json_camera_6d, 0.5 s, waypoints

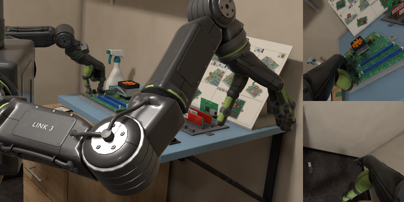R 187 37 834, -8 96 28, 99 4 14, 96, tips 15 -12 123, 21 106 124, 4 106 125, -13 107 122, -28 104 102. L -205 -46 1604, -3 95 32, -78 17 -60, 11, tips 15 -28 124, 15 -66 125, 6 -43 72, -10 -40 65, -22 -40 58. Base. Camera 1253, 7 -96 -28
{"right": {"position": [0.187, 0.037, 0.834], "rotation": [-0.127, -0.291, 0.948, 0.989, 0.035, 0.143], "gripper": 0.096, "thumb": [0.015, -0.012, 0.123], "index": [0.021, 0.106, 0.124], "middle": [0.004, 0.106, 0.125], "ring": [-0.013, 0.107, 0.122], "little": [-0.028, 0.104, 0.102]}, "left": {"position": [-0.205, -0.046, 1.604], "rotation": [0.622, 0.266, -0.736, -0.782, 0.174, -0.598], "gripper": 0.011, "thumb": [0.015, -0.028, 0.124], "index": [0.015, -0.066, 0.125], "middle": [0.006, -0.043, 0.072], "ring": [-0.010, -0.040, 0.065], "little": [-0.022, -0.040, 0.058]}, "base": [0.000, 0.000, 0.000]}

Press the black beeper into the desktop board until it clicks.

{"right": {"position": [0.187, 0.037, 0.834], "rotation": [-0.127, -0.292, 0.948, 0.989, 0.036, 0.143], "gripper": 0.096, "thumb": [0.015, -0.012, 0.123], "index": [0.021, 0.106, 0.124], "middle": [0.004, 0.106, 0.125], "ring": [-0.013, 0.107, 0.122], "little": [-0.028, 0.104, 0.102]}, "left": {"position": [-0.222, -0.057, 1.590], "rotation": [0.612, 0.261, -0.747, -0.791, 0.179, -0.585], "gripper": 0.011, "thumb": [0.015, -0.028, 0.124], "index": [0.015, -0.065, 0.126], "middle": [0.007, -0.043, 0.073], "ring": [-0.010, -0.040, 0.065], "little": [-0.021, -0.039, 0.060]}, "base": [0.000, 0.000, 0.000]}
